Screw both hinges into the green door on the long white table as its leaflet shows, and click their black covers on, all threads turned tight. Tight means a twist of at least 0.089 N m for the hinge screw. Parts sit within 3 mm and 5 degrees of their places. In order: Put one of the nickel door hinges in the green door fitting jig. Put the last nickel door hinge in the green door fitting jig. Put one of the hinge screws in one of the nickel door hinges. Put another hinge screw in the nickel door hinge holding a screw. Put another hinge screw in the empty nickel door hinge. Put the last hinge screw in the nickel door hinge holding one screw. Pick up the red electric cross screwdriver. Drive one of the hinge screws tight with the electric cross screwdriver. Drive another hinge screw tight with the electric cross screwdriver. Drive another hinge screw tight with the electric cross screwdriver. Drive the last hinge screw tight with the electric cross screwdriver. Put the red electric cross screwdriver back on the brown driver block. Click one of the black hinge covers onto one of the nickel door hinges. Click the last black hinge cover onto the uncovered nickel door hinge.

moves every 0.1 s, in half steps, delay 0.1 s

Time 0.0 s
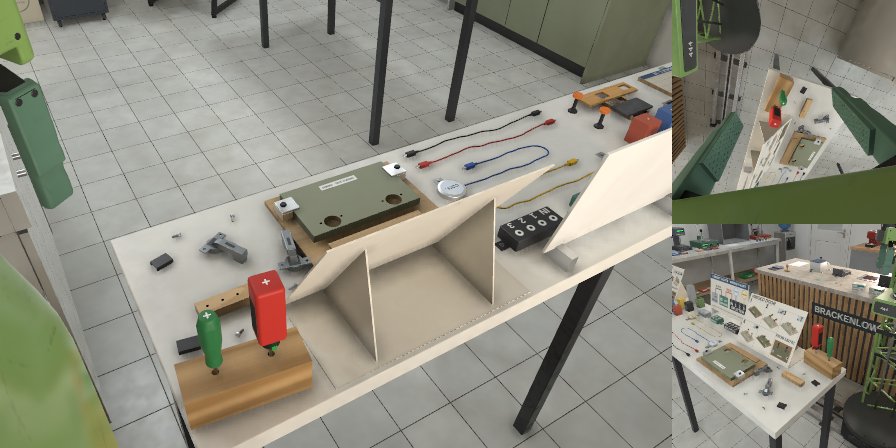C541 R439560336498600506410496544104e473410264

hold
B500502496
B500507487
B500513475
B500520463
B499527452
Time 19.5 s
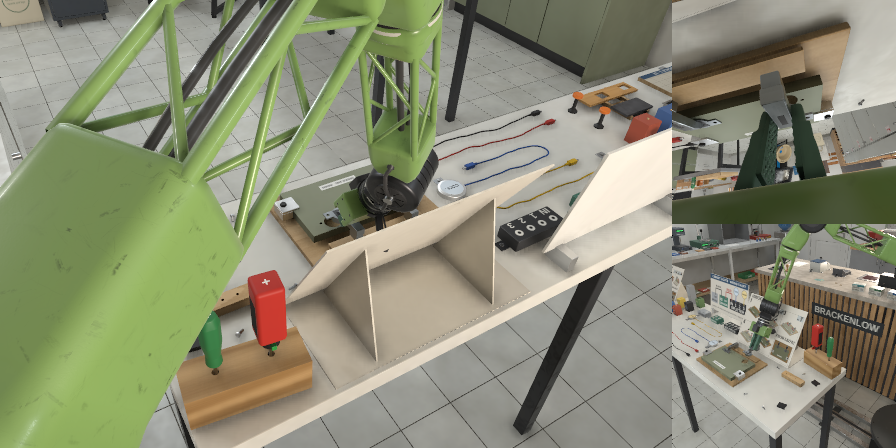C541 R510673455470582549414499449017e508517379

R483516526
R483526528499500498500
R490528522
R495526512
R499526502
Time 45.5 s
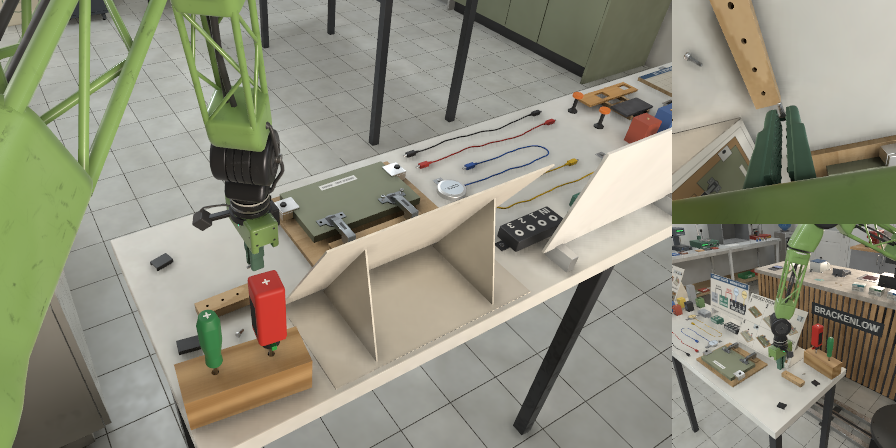C541 R468681428500600500449500586008e462509389

R453552516
R476550509
R492532502
R499516498502498499500
R500510500
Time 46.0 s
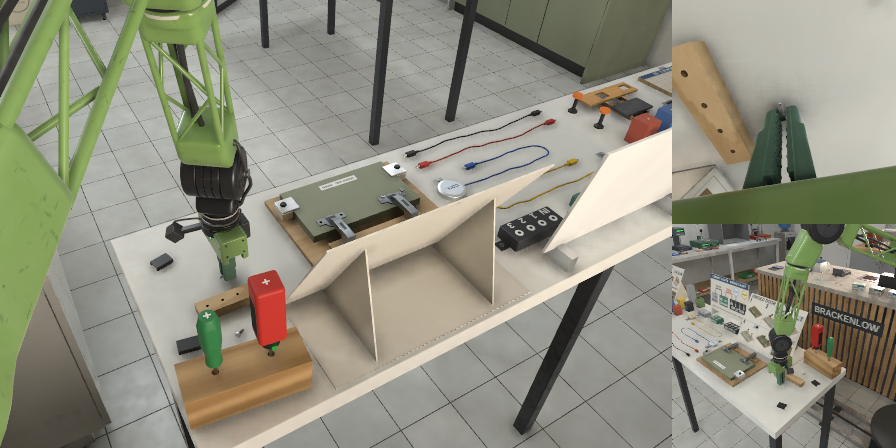C541 R456692431500600500449500586008e454519394

R500504500500500500500
hold
hold
hold
R500500500500500500510
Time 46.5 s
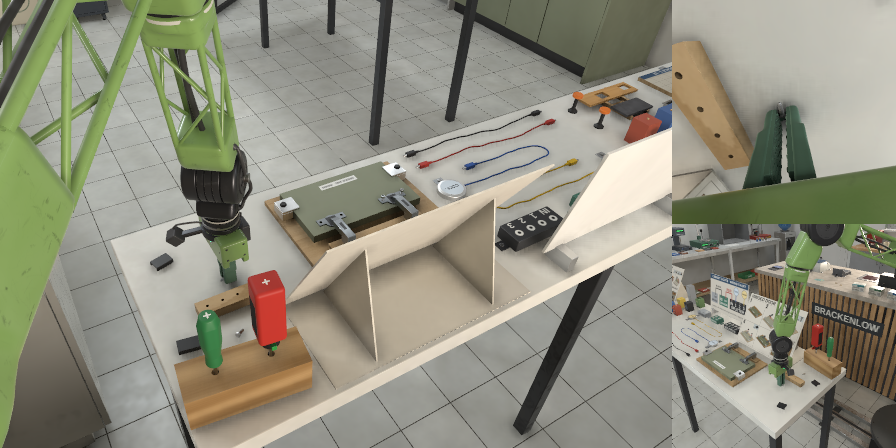C541 R456693431500600500448500586008e454520395

hold
hold
hold
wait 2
R500496500500502500500
R500494500498510501500
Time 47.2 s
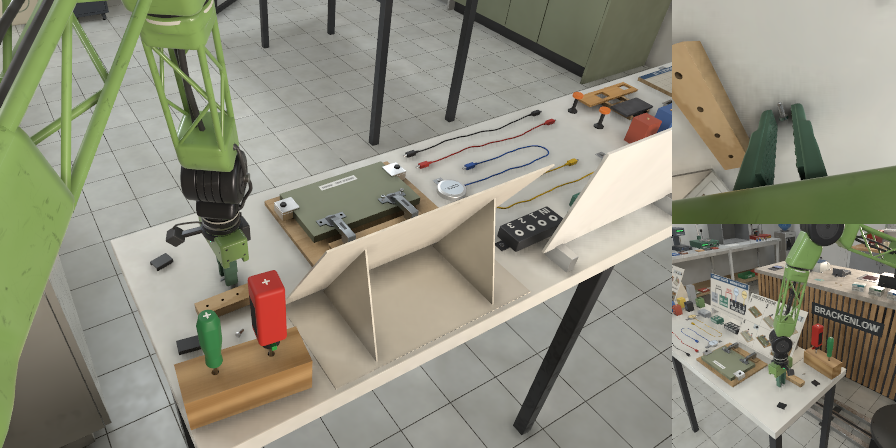C541 R457693431500600500448500586018e454520395

R499490498492528502500
R499490496486546502500
R499488496484556503500
R498488494484560503500
R499488496482560501500
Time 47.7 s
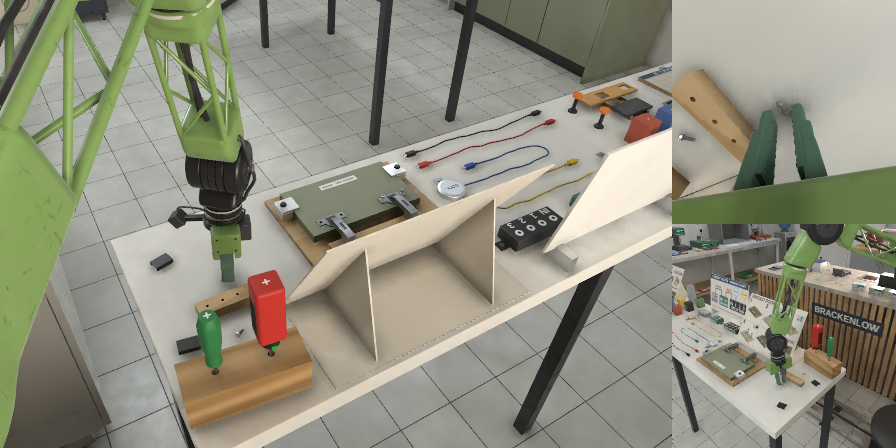C541 R456690431497600492478507597018e455519394

R497490497482560501500
R495490497481560499500
R496490495479560500500
R495490497479560500500
R497490497477560499500
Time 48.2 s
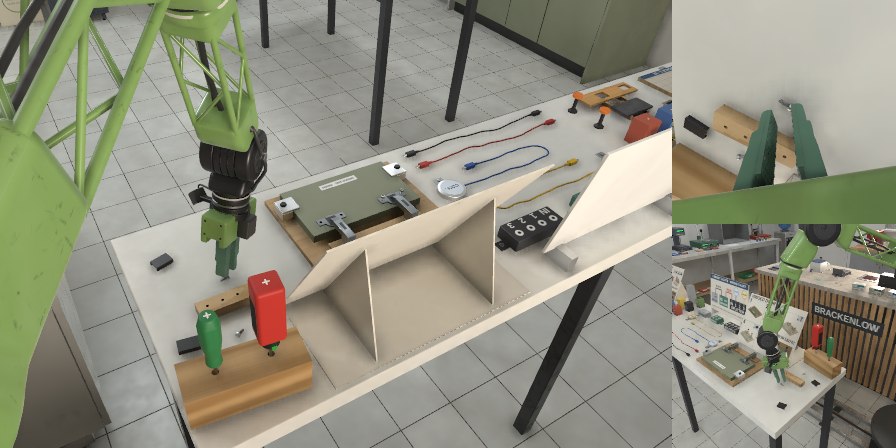C541 R455687429487597477540526588018e458521395

R497490497477558499500
R495490497475558499500
R496490499474558497500
R496490499474558497500
R496490501472556498500
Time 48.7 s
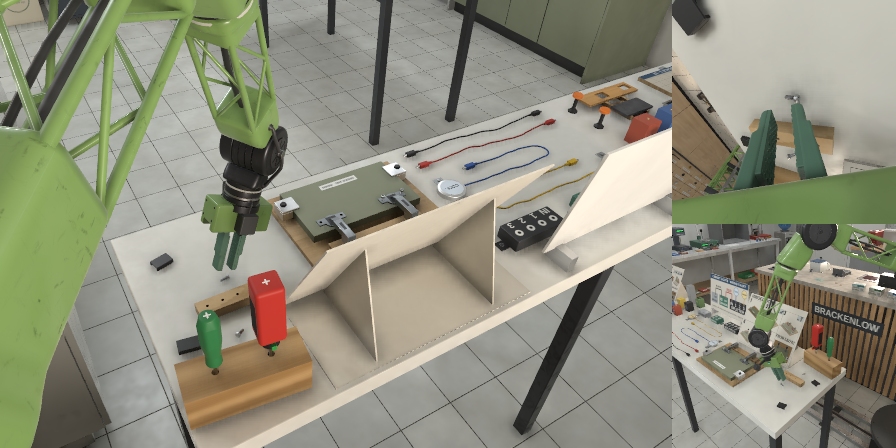C541 R454684429474590466580540545018e463525396

R497490503470556497500
R495494506468554497500
R495496506466554498500
R498498507465554496500
R498500507465552496500
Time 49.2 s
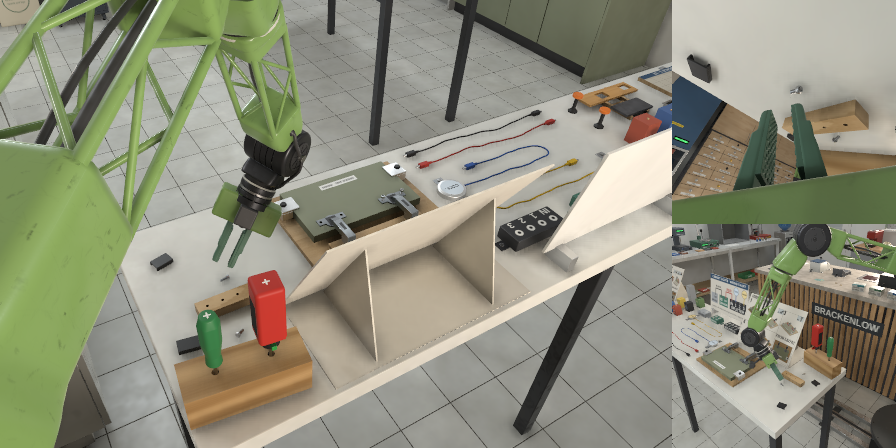C541 R453682430459581459590542492018e469532397

R499502504463550496500
R502502506461550497500
R502500501458548498500
R504500501458546498500
R502502501460542498500
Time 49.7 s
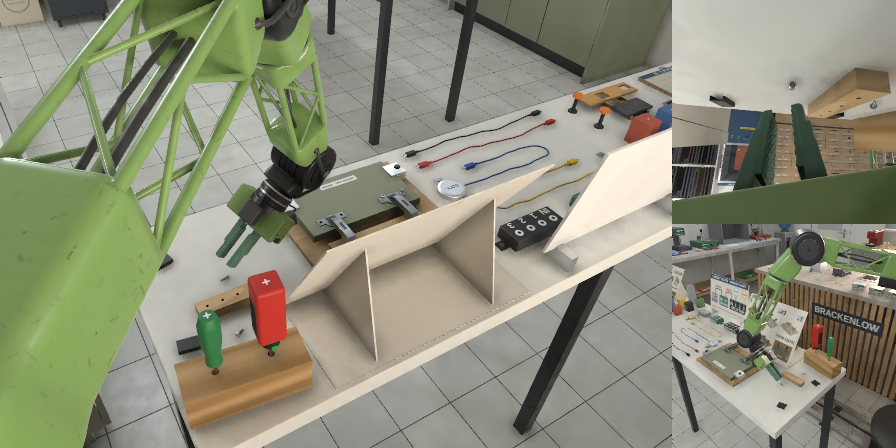C541 R453682431440566456572521434018e477542398

R502504499464536498500
R502504499473524500500
R502502499484514501500
R499502498492508500500
hold
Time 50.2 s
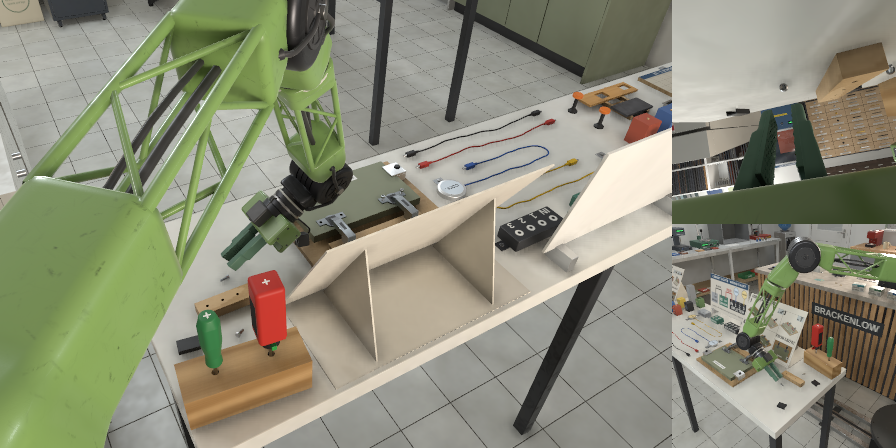C541 R454683431430556456554501416018e483550399

hold
hold
R494506495501498502500
R490514488500496500500
R492522488500494500500
R496522493
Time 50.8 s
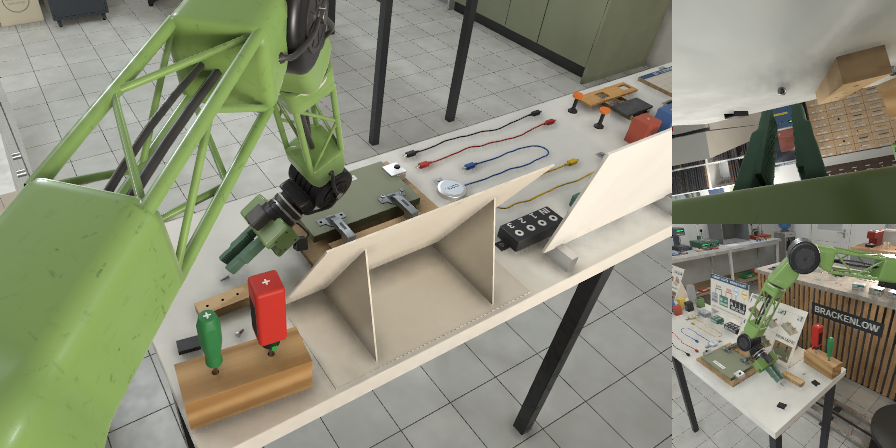C541 R453684430430556455554500416018e482551399

R499520498
R499514498
R499508498
R500506500
R500502500502500499482
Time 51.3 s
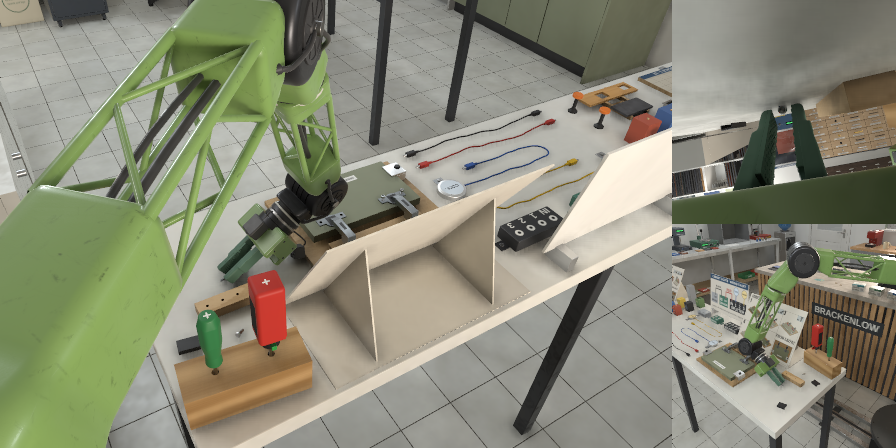C541 R452689429431555454555500417018e482555400

R500502500
hold
hold
hold
hold
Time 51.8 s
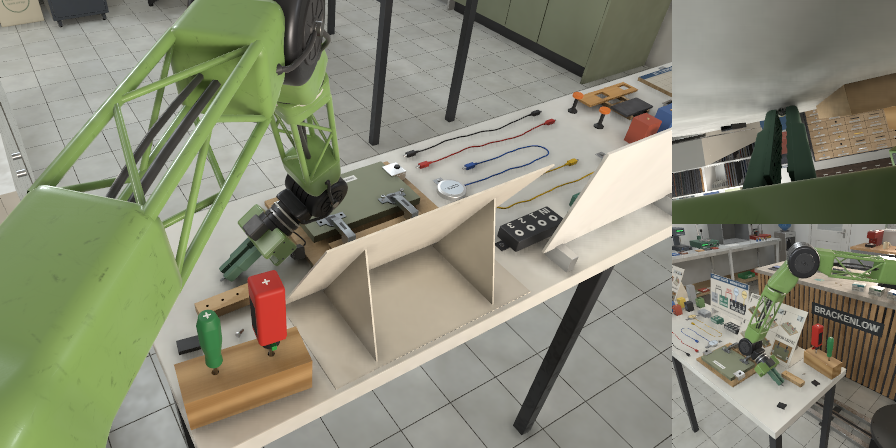C541 R452689429431556454555501417008e482555400

R500498500
R502492501499498496500
R517482507503492482500
R531474514507486469500
R546472522511482455500
R559478528515480447500
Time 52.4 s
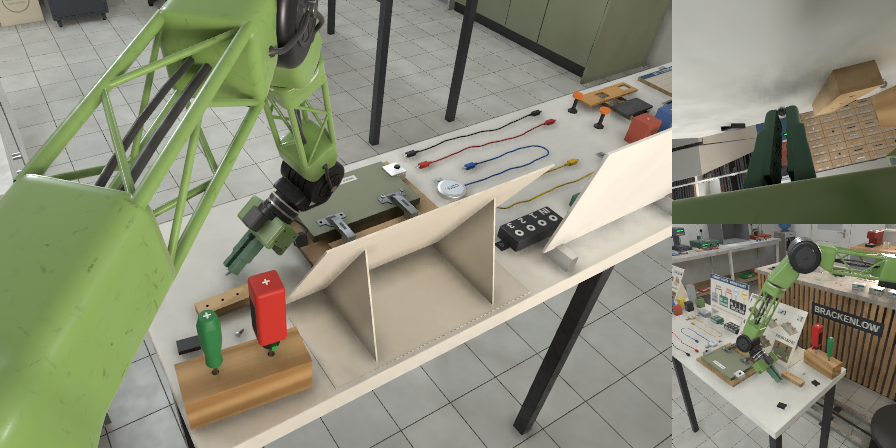C541 R455687430438562453558497419008e479548399

R562480533519480444500
R565482535522480443500
R566482539527478446500
R567480542530476447500
R568478544532476453500
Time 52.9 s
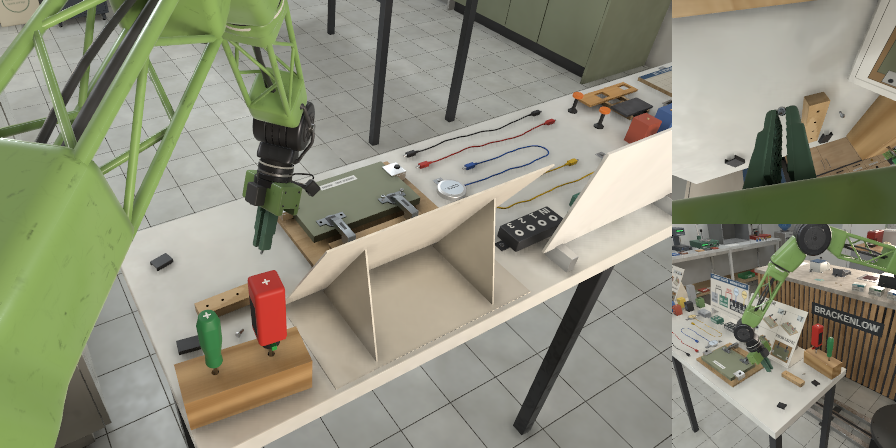C541 R472680439488592462567479429008e469529396

R564478547536476460500
R563480548536476468500
R558482545535478477500
R553484545535480483500
R551490543533480490500
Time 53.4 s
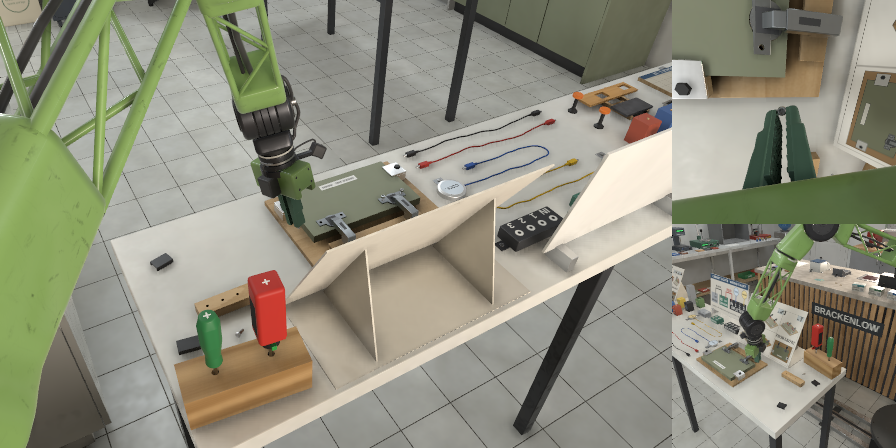C541 R490675452524597494574478436008e465517392

R549498544530480497500
R549500544530480501500
R546506542526482505500
R546516542526482509500
R543526539522484510500
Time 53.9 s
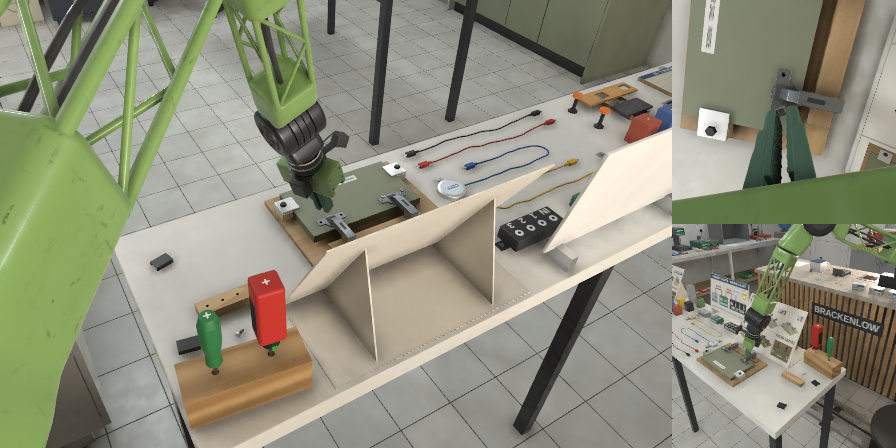C541 R503674464524594525584493446008e475516390

R528524523513490509500
R512516513506494505500
R506508507
hold
hold
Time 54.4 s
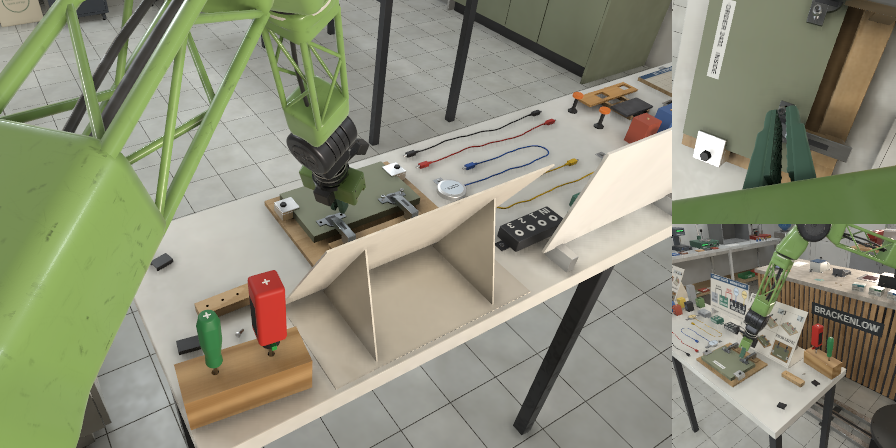C541 R509679470516592537589503454008e483521390

hold
R500506500
R498514501
R498516501
R500514500502500499500
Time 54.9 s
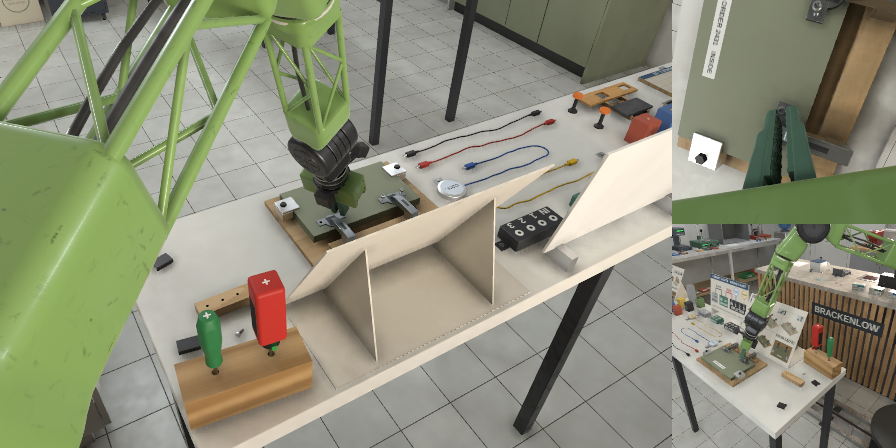C541 R509681470516592536589503454008e483523391

R500510500
R501508502
hold
hold
R500500500
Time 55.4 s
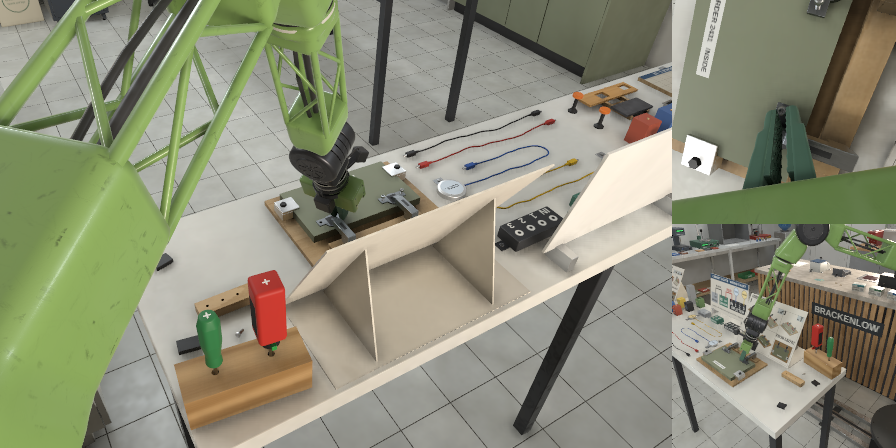C541 R509683470516592537589503454008e484525391

hold
hold
R500502500
R500504500500500500510
R500502500500500500507
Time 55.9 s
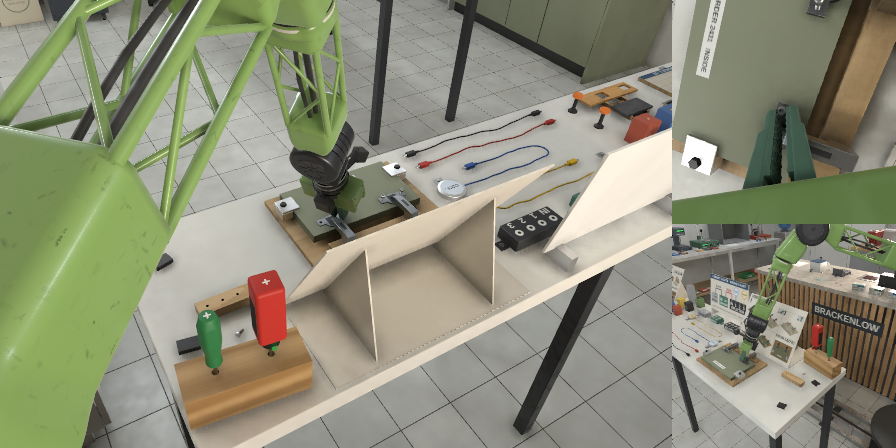C541 R509683470516591537589503454008e484525391

hold
R499500498
hold
hold
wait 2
R499496498
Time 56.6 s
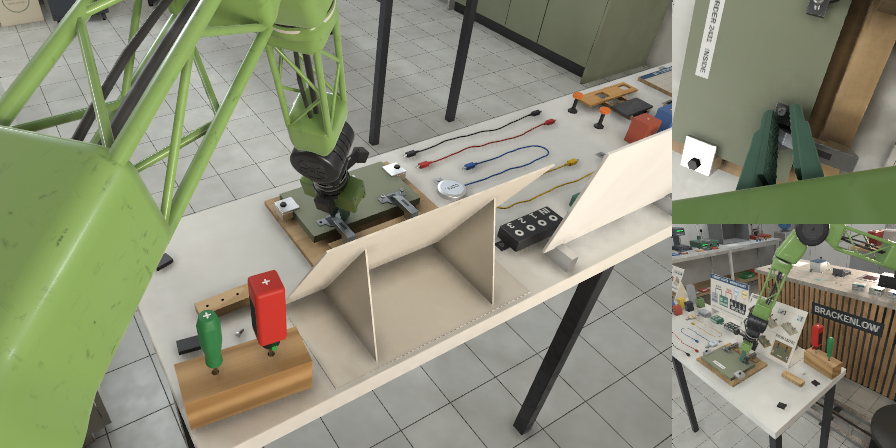C541 R509683470516591537588503454015e484525391

R499488498501502502500
R497470497504510505500
R493456492503522511500
R482454474503538518500
R471462461503550524503
